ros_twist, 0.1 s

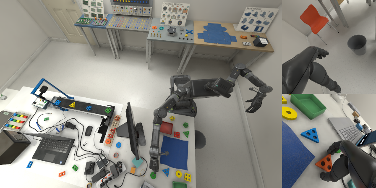R 715 -536 15, 0 0 -100, 100 -3 0, 65, tips 15 7 124, 23 87 125, 6 87 125, -10 40 66, -22 39 60. L 248 471 73, 1 0 -100, -91 42 0, 96, tips 15 12 123, 21 -106 124, 4 -106 125, -13 -107 122, -28 -104 102. Base. Camera 607 -620 1163, -47 -1 -88, 5 100 -3

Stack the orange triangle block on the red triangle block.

right_twist: {linear: {x: 0.001, y: -0.005, z: -0.002}, angular: {x: 0.00, y: 0.00, z: 0.00}}
right_gripper: {position: 0.066}
right_thumb: {thumb_x: 0.000, thumb_y: 0.000, thumb_z: 0.000}
right_index: {index_x: 0.000, index_y: 0.000, index_z: 0.000}
right_middle: {middle_x: 0.000, middle_y: 0.000, middle_z: 0.000}
right_ring: {ring_x: 0.000, ring_y: 0.000, ring_z: 0.000}
right_little: {little_x: 0.000, little_y: 0.000, little_z: 0.000}
left_twist: {linear: {x: 0.000, y: 0.000, z: 0.000}, angular: {x: 0.00, y: 0.00, z: 0.00}}
left_gripper: {position: 0.096}
left_thumb: {thumb_x: 0.000, thumb_y: 0.000, thumb_z: 0.000}
left_index: {index_x: 0.000, index_y: 0.000, index_z: 0.000}
left_middle: {middle_x: 0.000, middle_y: 0.000, middle_z: 0.000}
left_ring: {ring_x: 0.000, ring_y: 0.000, ring_z: 0.000}
left_little: {little_x: 0.000, little_y: 0.000, little_z: 0.000}
cmd_vel: {linear: {x: 0.000, y: 0.000}, angular: {z: 0.00}}
